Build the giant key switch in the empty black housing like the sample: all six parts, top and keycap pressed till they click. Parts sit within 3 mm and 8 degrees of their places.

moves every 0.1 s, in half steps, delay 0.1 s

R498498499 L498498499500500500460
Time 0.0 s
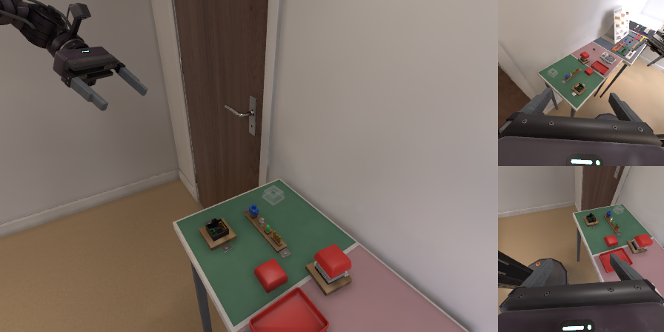C534 R486578275484565574595489530110e460520158 L435546382576558471468494405110e318521362

L504504497502500501460
L512512495503500504460
R498500499 L527524492503502506500
L545538488506504510500
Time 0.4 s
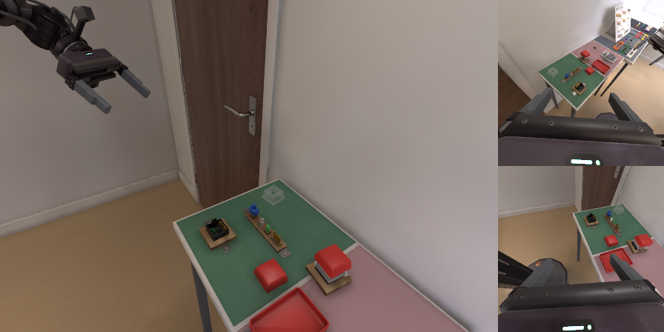C534 R486578275484565574595489530110e460520158 L438548382574560471468494405104e319520363

L560550487507504516460
L568558485509504517460
L571560484511504517460
L571560482511502517470
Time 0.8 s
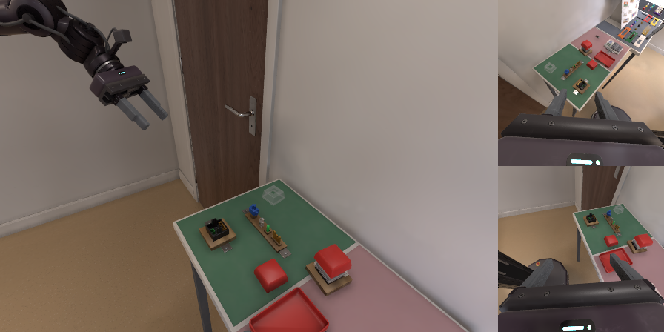C534 R487578275484565574595489530110e460521158 L450558380567569472465495406054e330516380

L571560482511504517500
L571560484511504517500
L571560484511504517500
L571560484511504517500
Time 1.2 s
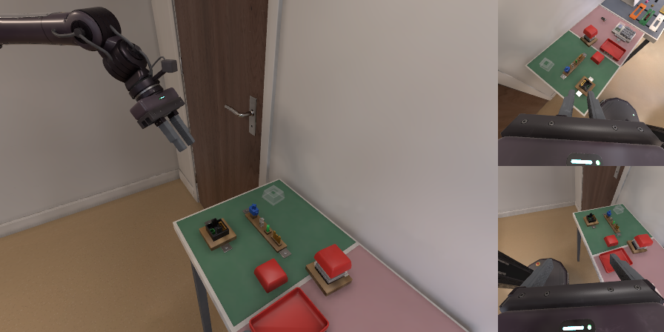C534 R486578275484565574595489530110e460520158 L468574376554581476462497407024e353516397

L571560484511504517500
L571560482511504517500e633518519
L571558482511504517500e630514506
L571556484511504517500
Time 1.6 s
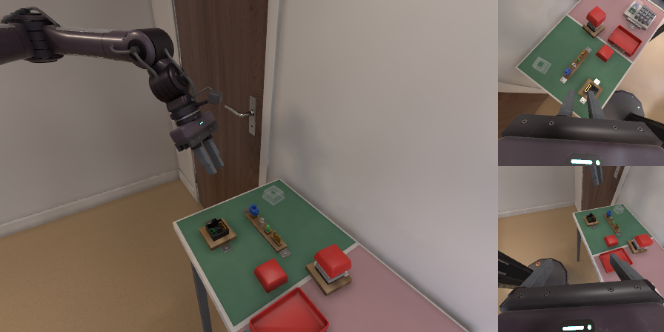C534 R487578275484565574595489530110e460520158 L485588373541589480459499409024e381520405

L569558483509504517500
L571560484509504517500
L569560483511504517500
L566562484511504517500
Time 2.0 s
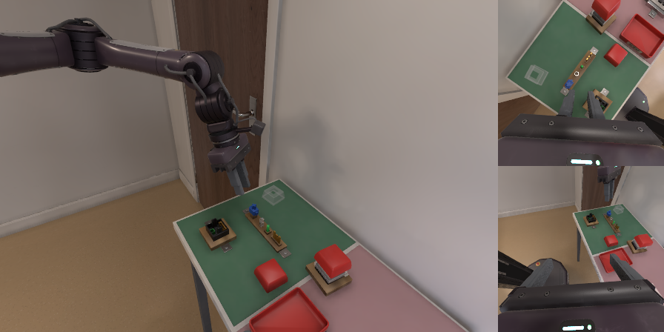C534 R487578275484565574595489530110e460520158 L501602370528595486456499410024e408524402

L552564488508502511500
L533568493505502507500
L515556497
L504538500502500501500
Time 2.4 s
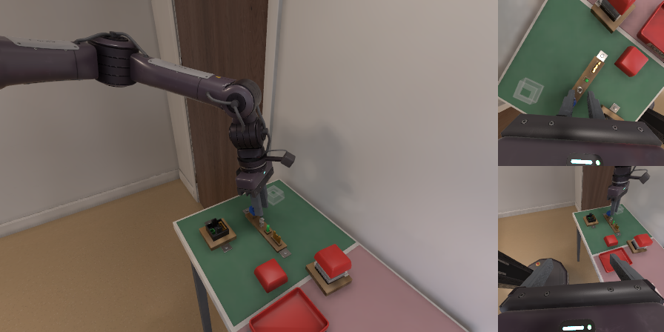C534 R487578274484565574595489530110e460519158 L512617368518598490454499411024e428528392

L497520501
L497506501
hold
hold
hold
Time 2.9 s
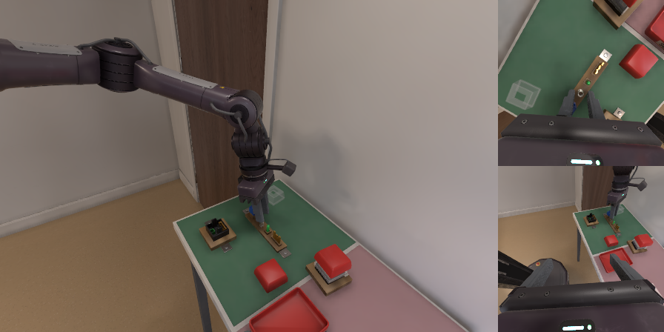C534 R487578274484565574595489530110e460519158 L512621368518598491455500411024e430531390

hold
hold
L496496500
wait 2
L496500500
L496508500
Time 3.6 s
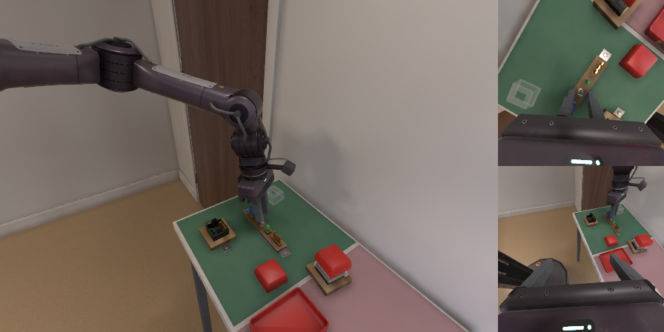C534 R487578275484565574595489530110e460519158 L512620368518598491455500411024e430531390

L497516501
L497518501
L497516501
L497508501
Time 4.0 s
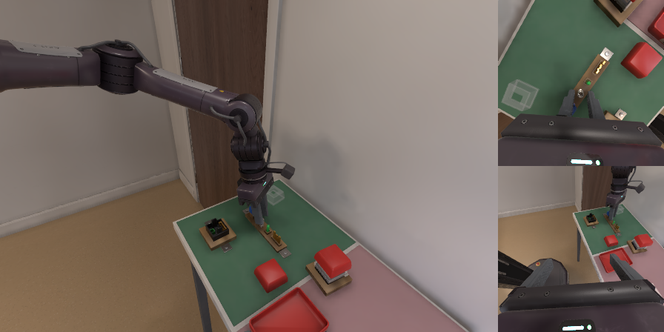C534 R487578275484565574595489530110e460519158 L512623368518598491455500411024e430532390

hold
L497498501501500498486
L497500501
hold
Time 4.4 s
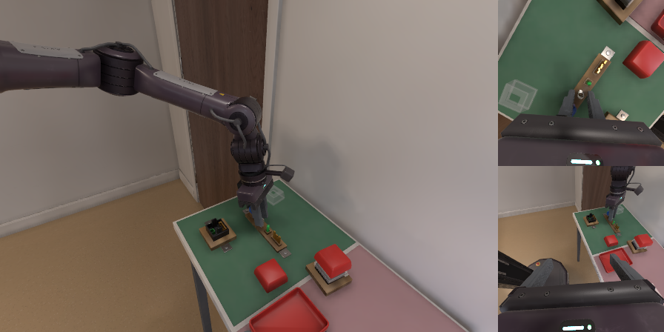C534 R487578275484565574595489530110e460519158 L512625368519598491455500411024e430533390

hold
L498500499498500499496
hold
hold
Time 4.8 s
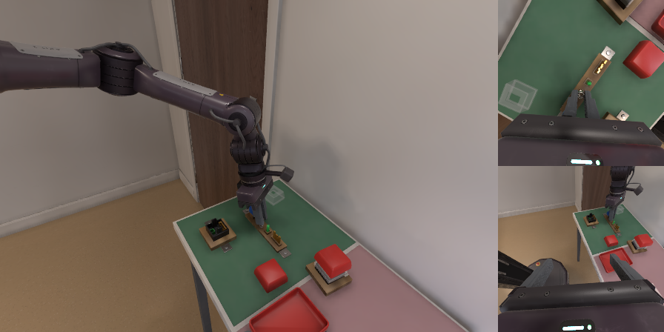C534 R487578274484565574595489530110e460519158 L512625368519598491455500411012e430533390

L497488501
L496474500
L492450498500502500500
L481436497500508500500
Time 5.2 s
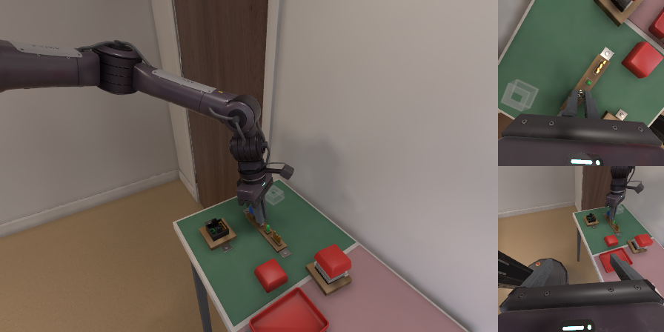C534 R487578275484565574595489530110e460519158 L512622368519598490455500411012e429532390

L461448492499518502500
L441472488499530502500
L433488485500534500500
L431496485500534500500
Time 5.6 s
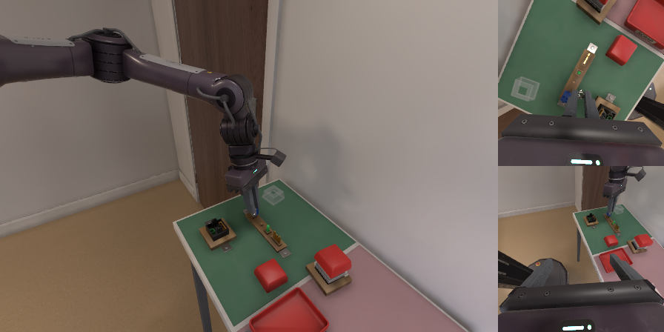C534 R487578274484565574595489530110e460519158 L504612366517598488443500418012e423527395

L431500485500534500500e464488519
L433500485499532502500
L437506486499530502500
L447514489500526500500
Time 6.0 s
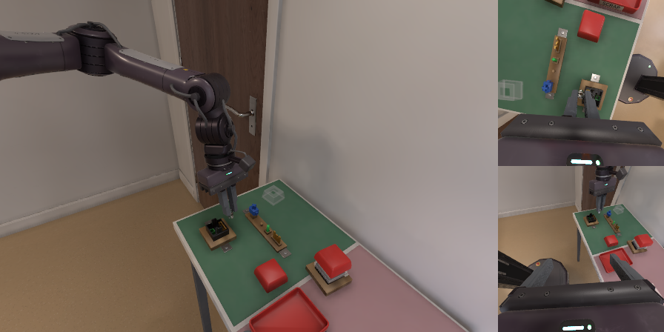C534 R487578275484565574595489530110e460519158 L489612363514598484424500435012e413525400

L467518493500516500500
L485520498
L497514498
hold
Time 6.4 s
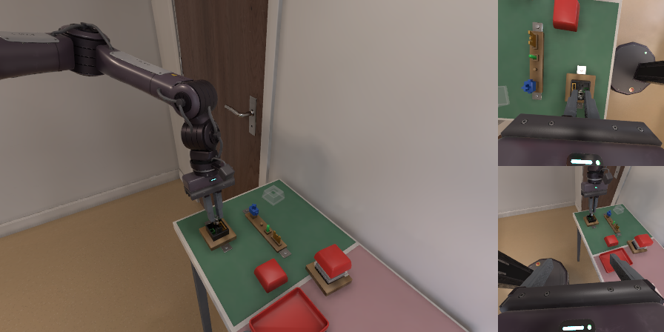C534 R486578275484565574595489530110e460520158 L482616361511598483416500445012e409526401

hold
L497498501
L497500501
L499506502
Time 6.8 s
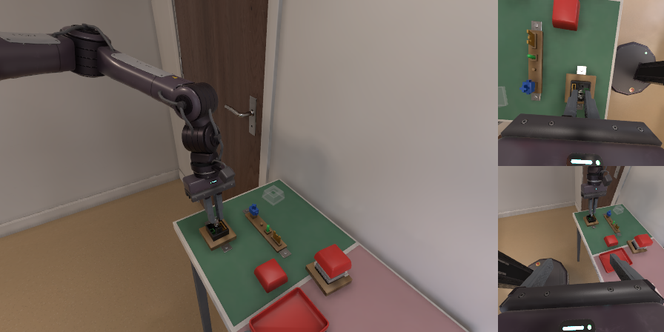C534 R487578275484565574595489530110e460520158 L482616361511598483416500445012e409526401

L499514502
L497520501
L497522501
L498516499
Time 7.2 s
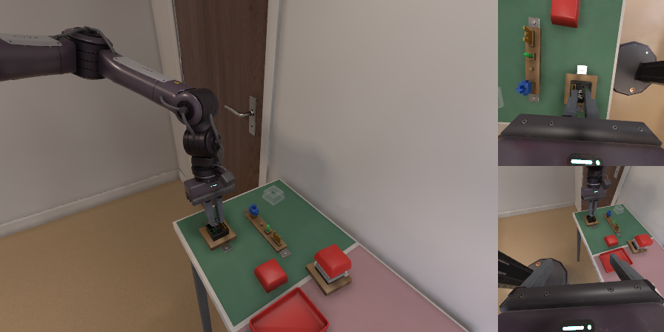C534 R487578275484565574595489530110e460520158 L482620361511598482416499445012e410527401

L498512499501500498510
L497508501501500498507
hold
hold
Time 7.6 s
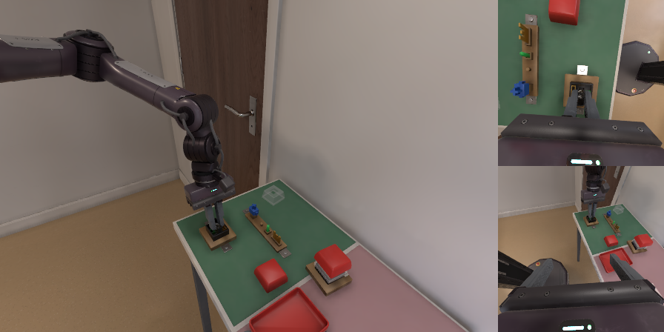C534 R487578274484565574595489530110e460520158 L482622361512598483416500445012e410528401

hold
hold
hold
hold
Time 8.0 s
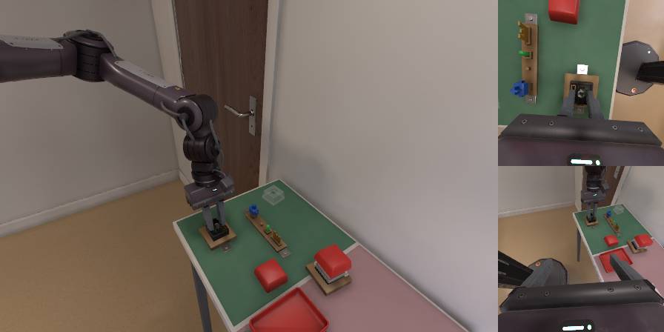C534 R487578275484565574595489530110e460520158 L482623361511598483416500445022e410529401

hold
hold
L498486499
L500472500500500500516
L507458499500492500500
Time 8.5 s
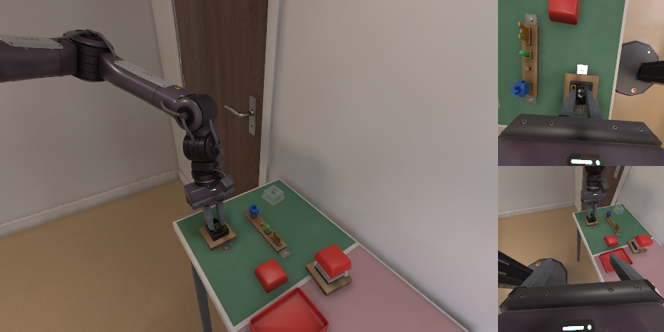C534 R487578275484565574595489530110e460520158 L482622361512598483416500445019e410528401

L514452496500482500500
L521464496499474497500
L528484495499468497500
L531496494499466497500
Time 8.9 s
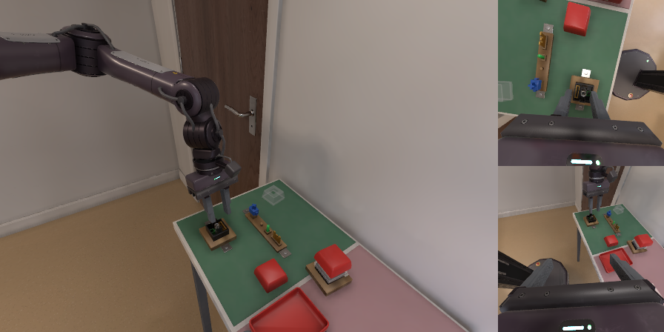C534 R487578275484565574595489530110e460520158 L485613361515598484424501435035e410526401

L531500494499466497500
L529502493499464497500
L529500493500464496500
L528500495500466496500
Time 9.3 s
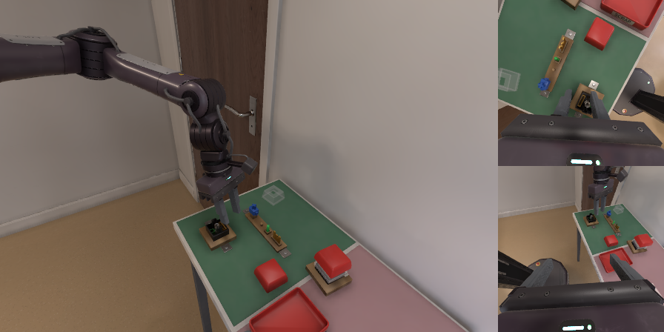C534 R487578275484565574595489530110e460520158 L493613360520597488444501417035e414527399

L530500496499466497500
L530502496499466497500
L528502495500464496500
L528500495500464496500
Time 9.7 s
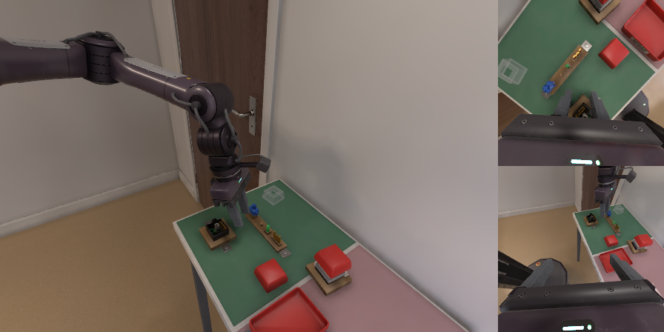C534 R487578275484565574595489530110e460520158 L500613359525597494468502405035e419529397

L528500495499466497500
L530500496499466497500
L529500498500466496500e532502479
L527500497500466496500
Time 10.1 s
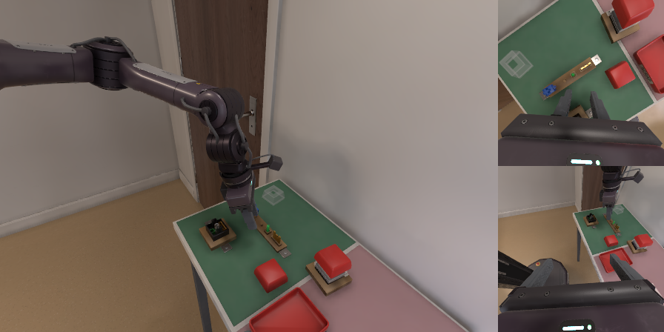C534 R487578275484565574595489530110e460519158 L507614358528596501494502400035e424531393

L528500495499466497500
L526500494499464497500
L527500497500464496500
L527502497499466497500
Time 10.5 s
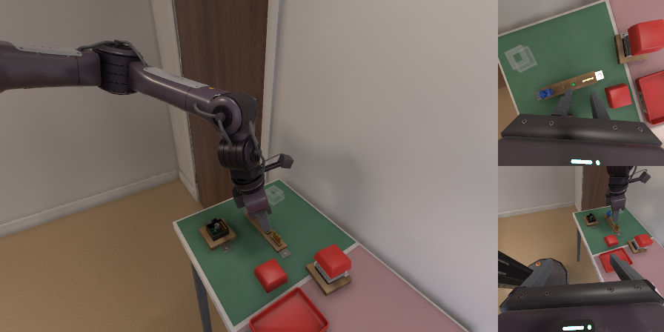C534 R487578275484565574595489530110e460519158 L513614357529595508521502402035e431532389

L525502496499466497500
L524506497499468497500
L520512497499472497500
L512516500501480498500
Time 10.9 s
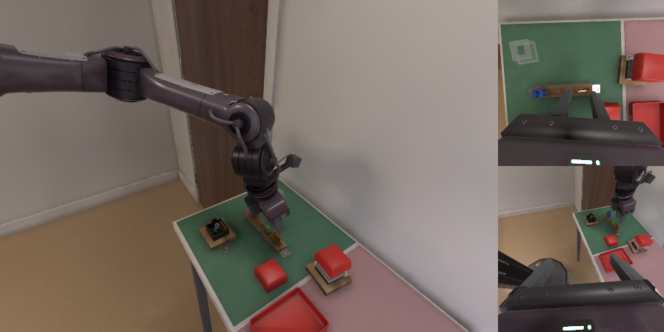C534 R487578274484565574595489530110e460519158 L520615356528595515546500411035e438534383

L504518500501490498500
L500512500
hold
hold
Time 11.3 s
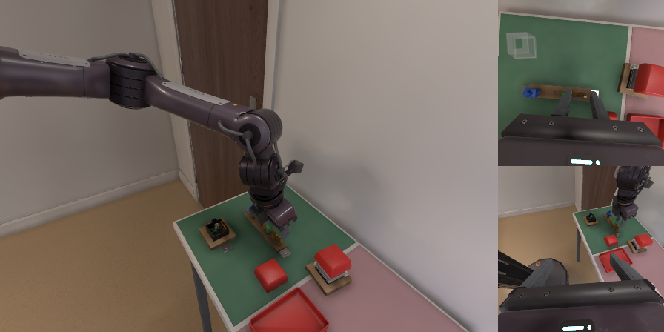C534 R487578274484565574595489530110e460519158 L522619356527595518555500416035e440536379

hold
L497510501
L497520501
L497522501
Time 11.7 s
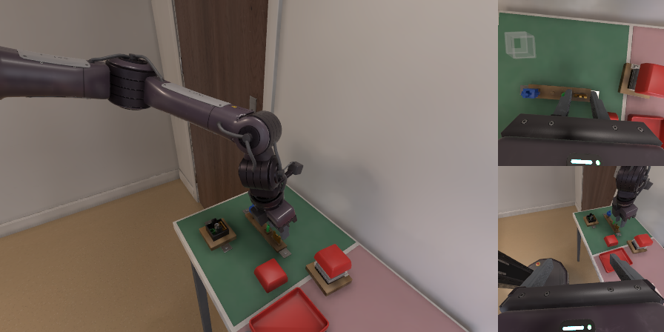C534 R487578274484565574595489530110e460519158 L522620356527595518554500416035e440536379

L498518499
L498512499
hold
hold
